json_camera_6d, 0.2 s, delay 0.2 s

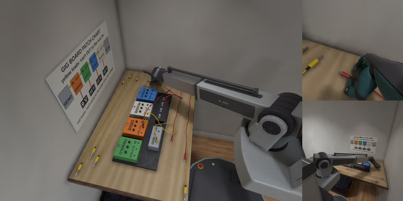R 9 -147 1357, -30 55 78, 41 -67 62, 8, tips 17 29 104, 18 67 105, 6 36 87, -8 32 78, -18 32 70. Base. Camera 902, -1 -69 -72
{"arm": {"position": [0.009, -0.147, 1.357], "rotation": [-0.861, -0.508, 0.023, 0.409, -0.666, 0.624], "gripper": 0.008, "thumb": [0.017, 0.029, 0.104], "index": [0.018, 0.067, 0.105], "middle": [0.006, 0.036, 0.087], "ring": [-0.008, 0.032, 0.078], "little": [-0.018, 0.032, 0.070]}, "base": [0.000, 0.000, 0.000]}

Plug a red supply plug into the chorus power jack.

{"arm": {"position": [-0.004, -0.142, 1.371], "rotation": [-0.864, -0.503, 0.028, 0.409, -0.668, 0.621], "gripper": 0.008, "thumb": [0.017, 0.028, 0.104], "index": [0.018, 0.067, 0.105], "middle": [0.006, 0.036, 0.086], "ring": [-0.008, 0.032, 0.078], "little": [-0.017, 0.032, 0.070]}, "base": [0.000, 0.000, 0.000]}
